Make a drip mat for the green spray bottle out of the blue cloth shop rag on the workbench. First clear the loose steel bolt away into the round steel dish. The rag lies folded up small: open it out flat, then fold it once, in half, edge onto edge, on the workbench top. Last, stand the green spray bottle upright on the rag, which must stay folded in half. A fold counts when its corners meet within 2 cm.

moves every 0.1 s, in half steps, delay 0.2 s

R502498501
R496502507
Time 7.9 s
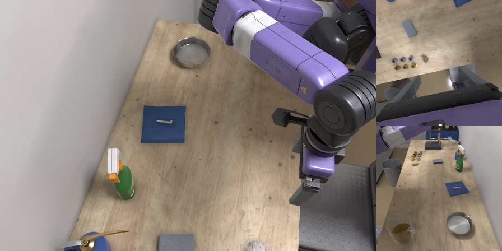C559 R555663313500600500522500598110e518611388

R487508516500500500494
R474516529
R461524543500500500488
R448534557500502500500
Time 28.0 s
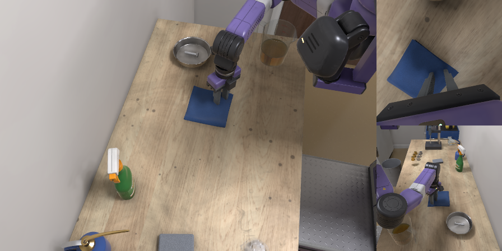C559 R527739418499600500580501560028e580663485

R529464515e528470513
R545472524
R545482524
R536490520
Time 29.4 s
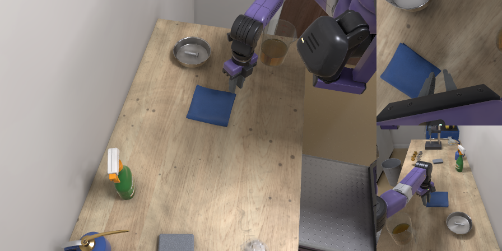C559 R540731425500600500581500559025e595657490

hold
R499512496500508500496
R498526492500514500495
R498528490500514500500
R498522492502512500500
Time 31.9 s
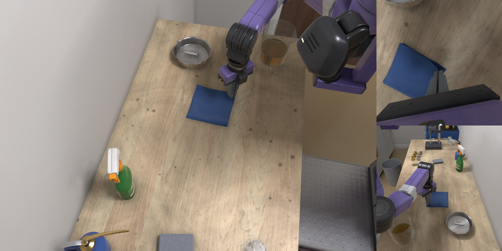C559 R536734421500600500587500549002e589662488

R489424449500488500500e428456485
R487432439500480500500
R486446436500470498500
R485460440500466498500
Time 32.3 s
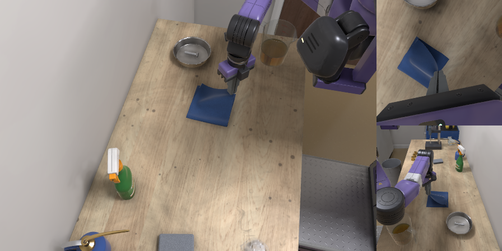C559 R534719413499600500584500555002e579654486

R486472446500464500500
R487480448498464500500
R488484445498464500500
R486488444500464500500
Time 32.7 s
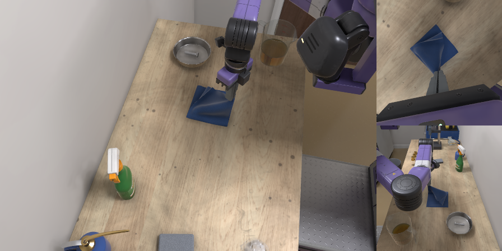C559 R531711400500600501567500574002e562649480

R486494444500464500500e442492459
R488500445500464500500e445490456
R488502445500464500500
R486506444498466500500
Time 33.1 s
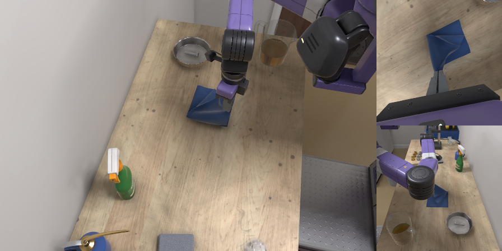C559 R527710388500600500544500590002e549647471

R486512446498466500500
R489518449498464500500
R490520451500464502500
R490524453500464502500
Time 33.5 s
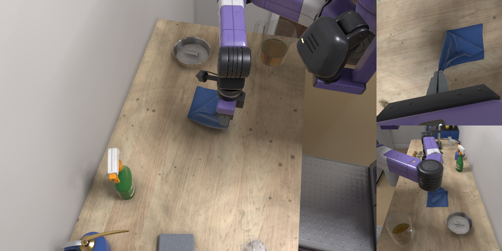C559 R524712376500600500519500598002e538647461

R489528455500464500500
R490534461500464500500
R491536465498464500500
R495538470498466500500e487516472
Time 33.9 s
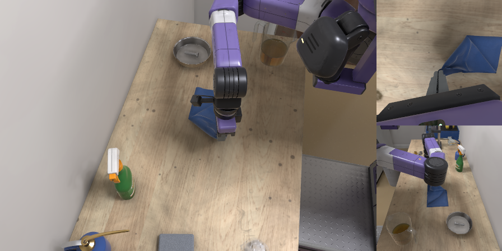C559 R522718366500600501491499600002e530651451

R496540474500466500500e487514474
R494548477500466502500e490520476
R495554481500470500500e493524481
R498548486498478500500e497520486
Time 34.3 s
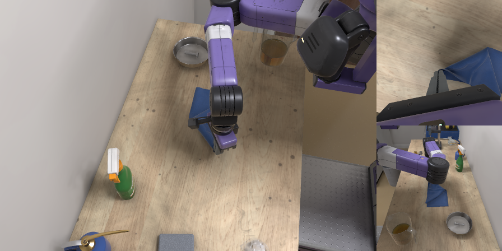C559 R520728359500600500465500594002e527655444

R500536492498486500517e500518492
R501518498500492500500
hold
hold
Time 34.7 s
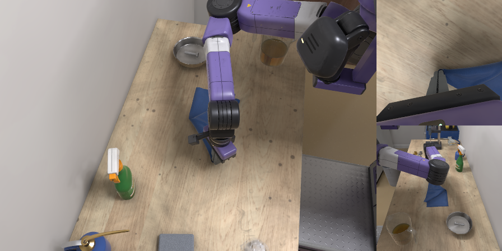C559 R519738356501600500451500587002e526659441

R500494502
R501478504500494500500
R504460509500486500503
R510448524500476502500
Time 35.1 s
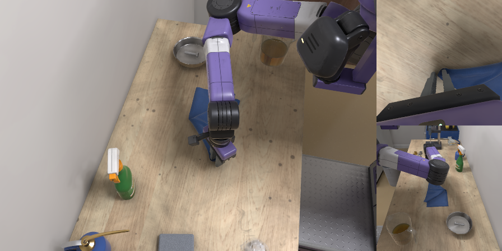C559 R519737357501600500450500587019e526660441

R515444542500466500500
R522460561500452500500
R526480576500442500500e545466573
R530492585500438498500e557468578
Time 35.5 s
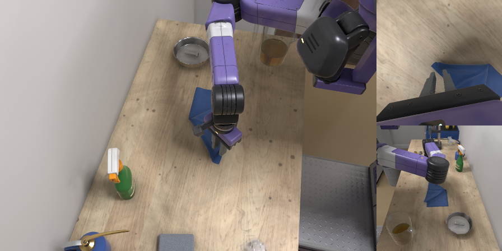C559 R521727363500600500432500574022e528653446

R531496589500436498500e568472582
R532496591500436500500e576468580
R530496592502436500500
R532496591502436500500
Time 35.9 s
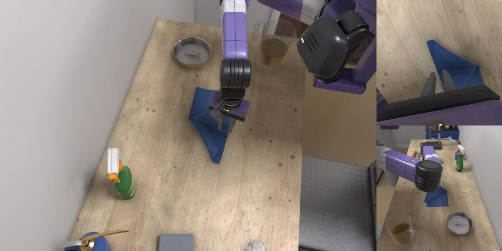C559 R528726382500600499406500534022e540646463

R531496589500436500500
R529498588500436500500
R528500584502438500500
R527508580502452500500e585468534
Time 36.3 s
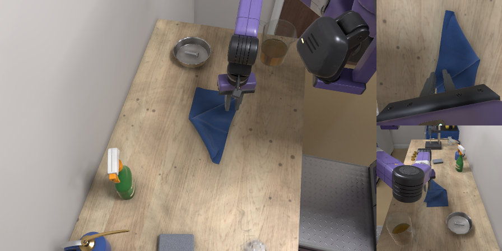C559 R534725402500600499401500487022e560639479

R525518572502466500500
R518518555500476500500
R513514536500486500500
R507508519502494500500
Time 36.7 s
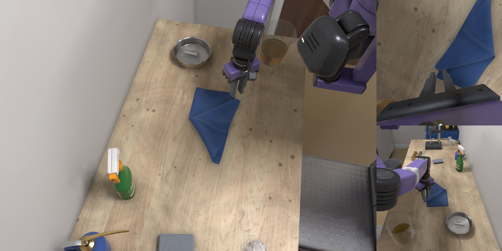C559 R540728419500600500411500455022e580633488

hold
R500498498500500500500
hold
R500500500500498500500
R493514504500494500500
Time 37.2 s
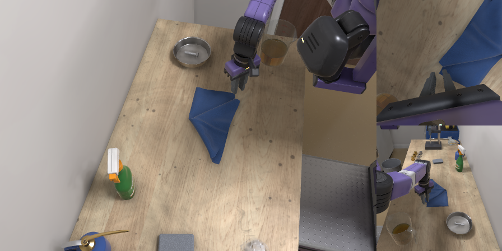C559 R541730423500600500413500451022e585633489

R485530508500490500500
R484534510500490500500
R488530509500492500500
R493522504
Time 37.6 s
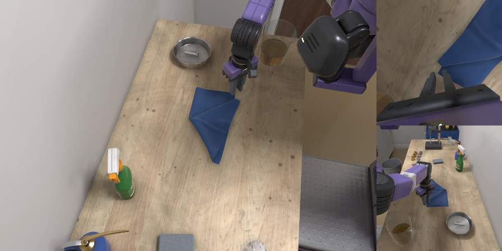C559 R539733423500600500415500447022e584635489

R500514498
R501506498
R500500500500500502491
R498500499
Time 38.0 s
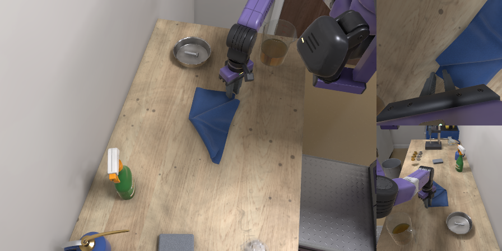C559 R538739425500600500417500444022e583639489

R495500495500500500479
R492500494
R490500492
hold
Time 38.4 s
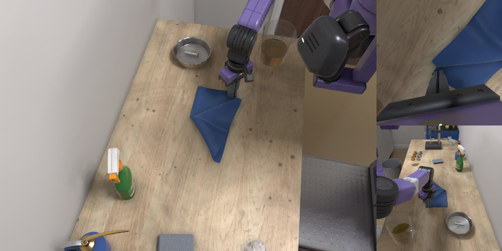C559 R537739424500600500417500444002e583639489

R497498497
R498484499
R496472499
R498478500
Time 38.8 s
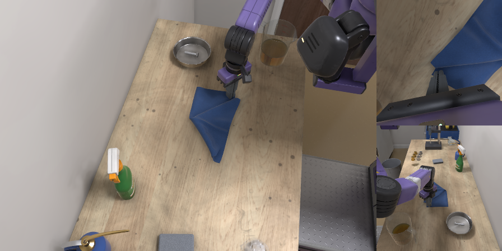C559 R535739423500600500417500444002e581640488

R500490500
hold
hold
R492472500
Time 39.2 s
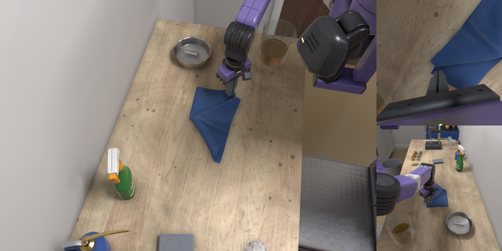C559 R535735423500600500417500444002e581637488

R480444503
R465428507500504500500e489444490
R451422508500512500500
R440430509500522500500
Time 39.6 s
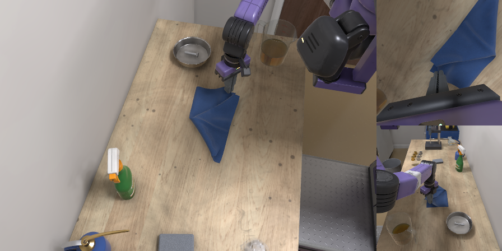C559 R533730424500600500417500444002e581633488

R439446511500530500500
R443462510500534500500
R447472509500536500500e472484487
R447478509500536500500
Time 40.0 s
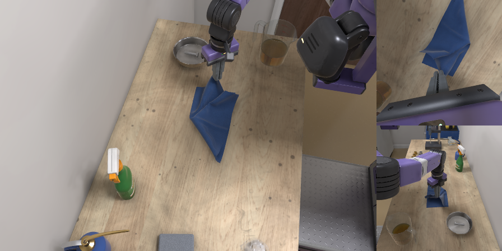C559 R520715426500600500409500457002e577623486

R447482509500536500500
R445490510500536502500
R445494510500536502500
R445498510500534500500e467500484
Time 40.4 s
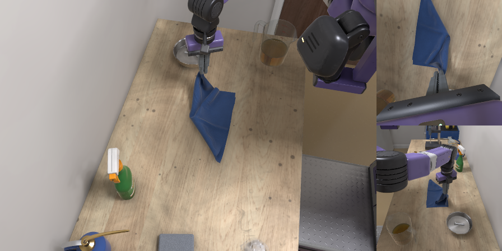C559 R508710429501600500401501484002e571621483

R445502510502534500500
R445506510502536501500
R449510509500536502500
R451516510500536502500
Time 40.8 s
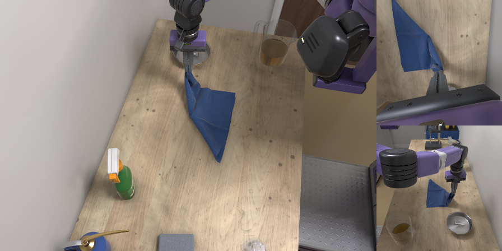C559 R496710431501600500401501510002e563622479

R453520510500536502500e466512480
R454524508500536502500
R456528507500536502500
R461532508500534500500
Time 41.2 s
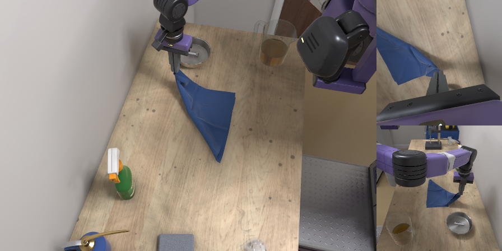C559 R484714433500600500407500537002e556626475

R465534507500534500500
R470538505500536502500
R474542504500536502500e480526487
R478548504500532502500e480524485
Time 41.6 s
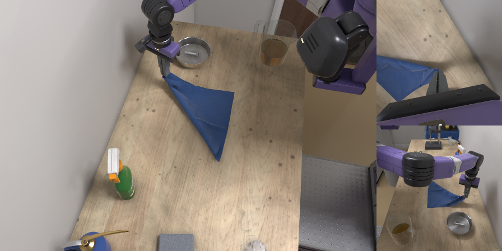C559 R475722435501600500421501561002e549632471

R482552503500528500500
R488548501500522500500
R492536502500516502516
R498518500500508502500
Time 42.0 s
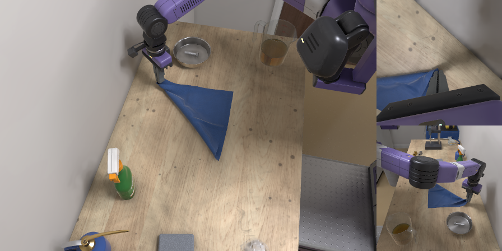C559 R470733436501600500438501578002e544638468

hold
hold
R502494500500502500500
R504478499500506500500
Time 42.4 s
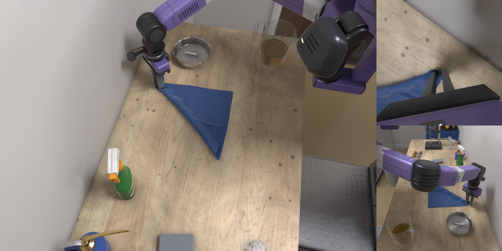C559 R469738436500600500444500583018e544642467

R510458498500512500504
R526446496500524500500e516460514
R542446493500536500500e528452522
R559462489500548500500
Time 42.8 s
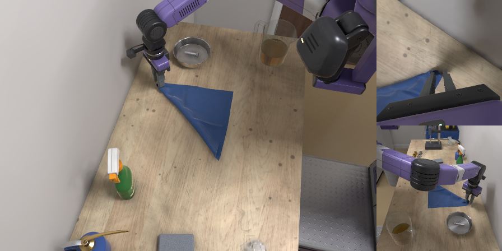C559 R470734436500600500448500585022e545639468

R573480488500558500500
R581490486500562500500e545476530
R585494485500564498500e544472526
R587496484500564498500e543478524
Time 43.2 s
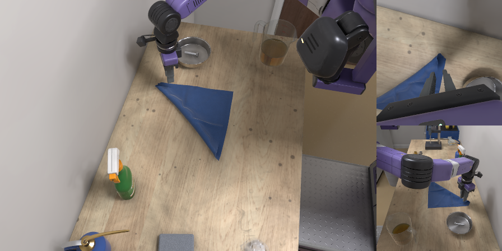C559 R482726434499600500481500598022e553631474

R587496484500564498500e545480524
R585496485498564500500e550480524
R585496485498564500500e549484523
R583498485500564498500e542488518
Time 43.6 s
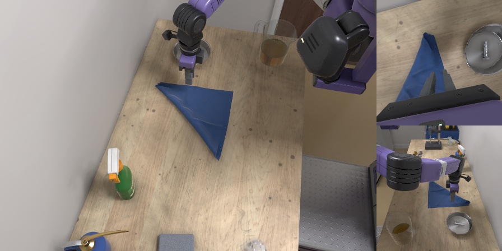C559 R501725431500600501529499596022e563625479

R579502486500562498500e536492513
R577510487500550500500
R573516488500534500500
R557518490500522498500
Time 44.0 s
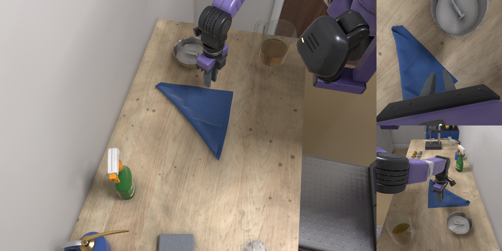C559 R519726427500600500570500572022e572622484

R539516492500514498500
R519508495500508500500
hold
R502498500
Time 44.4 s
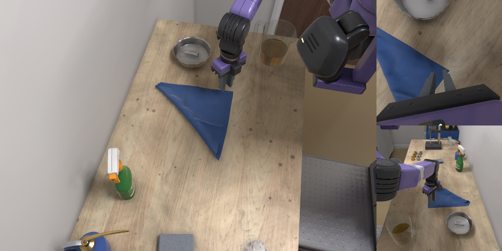C559 R531730425500600500582500557022e578625486

hold
R500500498
R497516497500496500500
R493532496500494500497e480524495
R493534496500496500500e480524495
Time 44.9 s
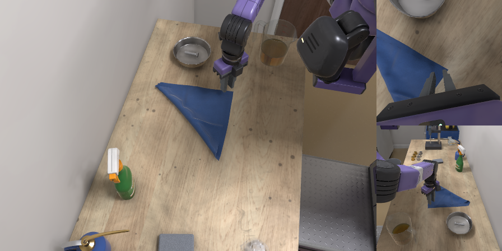C559 R532731425500600500583500556022e579626487

R495528495500496500500e487520499
R497520497
R498514499
R500506498
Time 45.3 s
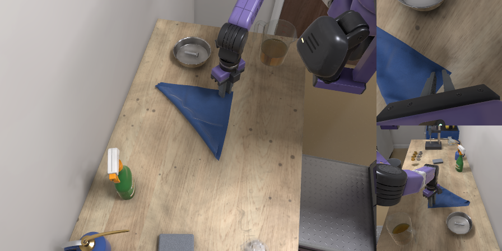C559 R530738424500600500581500559019e575631486

R500500498500500500494
R497500497
R495500495500500500494
R492500492500500500494
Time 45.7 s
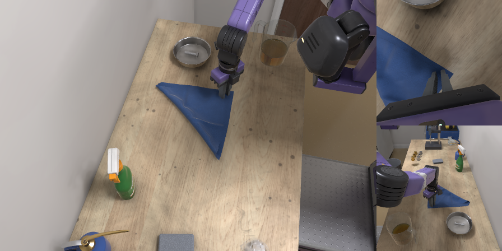C559 R530739424500600500581500559013e574633486

R492500492500500500495
R495500495
R497498497
R497484497
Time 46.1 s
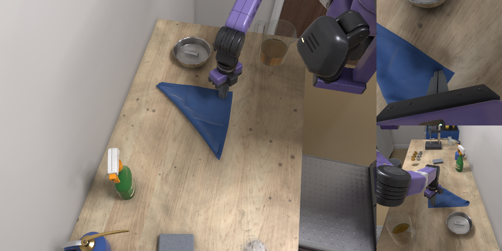C559 R528739423500600500581500559001e572633485

R497472497
R498478499
R500490498
hold
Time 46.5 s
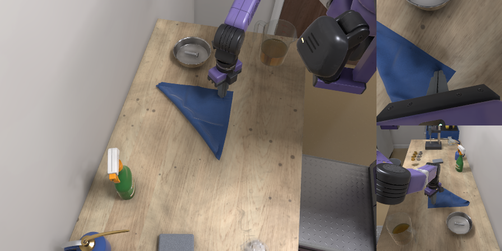C559 R527736422500600500581500559001e572631485

hold
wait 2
R495472495
R487444489e494458493
R472426480e481446484
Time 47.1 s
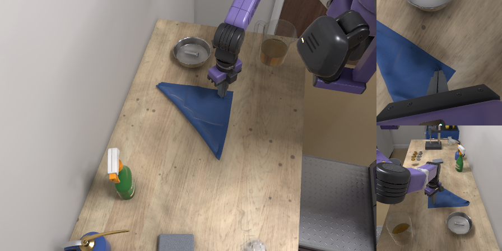C559 R527735422500600500581500559001e572631485

R461420469e469450477
R449424461e457460470
R439432456e450468467
R433442449e440476460
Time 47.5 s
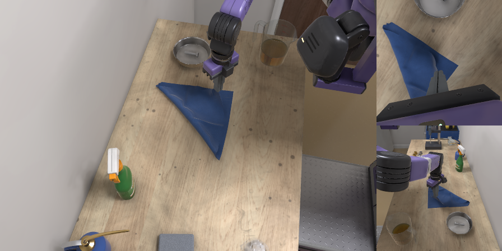C559 R522721418500600500581500559001e568621482

R428452446e435486455
R424462445e431492447
R421472442500502502500e433498447
R421482440e431506441
